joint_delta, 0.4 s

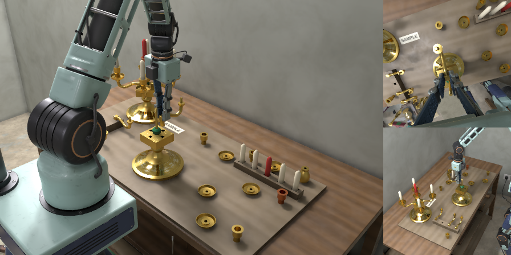R joints -10 33 22 104 -16 46 41, 462 220 1001, -1 0 -100, -2 -100 0, 15. Torso joints 441. Base. Camera -275 -616 1613, 62 60 -51, 70 -71 1

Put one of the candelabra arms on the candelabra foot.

R507508510506483486506492 B500500500
